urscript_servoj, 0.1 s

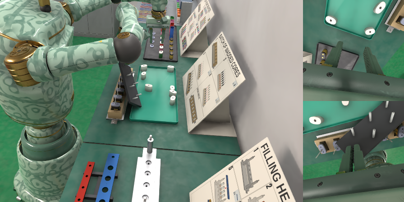R joints 115 5 -88 100 139 -113 140, 410 46 152, -1 -2 -100, -14 -99 2, 5. L joints 117 41 -92 90 -121 119 -82, 559 230 173, 0 0 -100, -100 1 0, 46. Torso joints 227. Base. Camera 411 -941 678, 10 79 -60, 100 -8 5
servoj([2.0054, 0.0862, -1.5331, 1.7416, 2.4314, -1.9637, 2.4466]) # right
rq_move(243) # right
servoj([2.0349, 0.7200, -1.6075, 1.5669, -2.1059, 2.0840, -1.4366]) # left
rq_move(147) # left
set_torso([0.227])
set_base([0.000, 0.000, 0.0000])

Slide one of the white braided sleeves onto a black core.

servoj([2.0030, -0.0785, -1.5325, 1.5596, 2.4125, -1.9555, 2.4237]) # right
rq_move(241) # right
servoj([2.0340, 0.7211, -1.6068, 1.5681, -2.1055, 2.0830, -1.4359]) # left
